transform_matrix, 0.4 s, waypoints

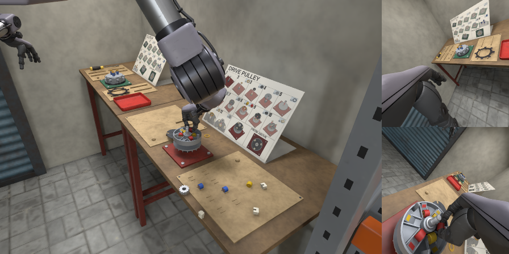R 312 -374 95, 15 -3 -99, 71 70 8, 2, tips 15 33 124, 21 56 126, 5 45 63, -12 42 56, -28 39 51. L 593 425 260, 0 0 -100, -100 0 0, 96, tips 15 12 123, 26 -105 124, 5 -106 125, -16 -106 122, -40 -102 103. Base. Camera -541 -424 594, 86 5 -50, 6 -100 0
right matrix: -0.686 0.713 0.147 0.312 0.717 0.696 -0.034 -0.374 -0.126 0.082 -0.989 0.095; gripper: 0.002; thumb: 0.015 0.033 0.124; index: 0.021 0.056 0.126; middle: 0.005 0.045 0.063; ring: -0.012 0.042 0.056; little: -0.028 0.039 0.051
left matrix: 0.000 -1.000 0.000 0.593 -1.000 0.000 0.000 0.425 0.000 0.000 -1.000 0.260; gripper: 0.096; thumb: 0.015 0.012 0.123; index: 0.026 -0.105 0.124; middle: 0.005 -0.106 0.125; ring: -0.016 -0.106 0.122; little: -0.040 -0.102 0.103
base: 0.000 0.000 0.000

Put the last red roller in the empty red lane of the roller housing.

right matrix: -0.701 0.697 0.148 0.313 0.701 0.712 -0.034 -0.374 -0.129 0.080 -0.988 0.090; gripper: 0.000; thumb: 0.018 0.042 0.122; index: 0.020 0.048 0.123; middle: 0.005 0.045 0.062; little: -0.028 0.040 0.051
left matrix: 0.000 -1.000 0.000 0.592 -1.000 0.000 0.000 0.425 0.000 0.000 -1.000 0.260
